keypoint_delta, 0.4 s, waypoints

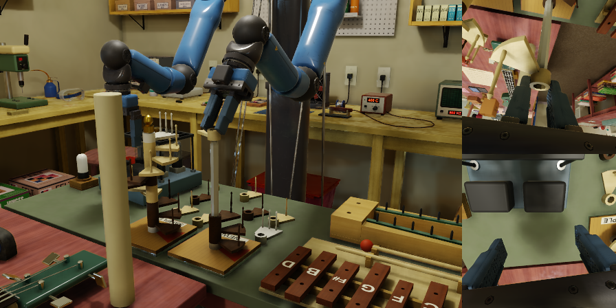R -295 276 1150, 0 100 0, 87 0 -49, 94. L -33 178 862, -34 80 -49, 82 0 -57, 25. Camera 461, 0 26 96, 100 0 0

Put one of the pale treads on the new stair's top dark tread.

R500500500 L500604500494500504504500497
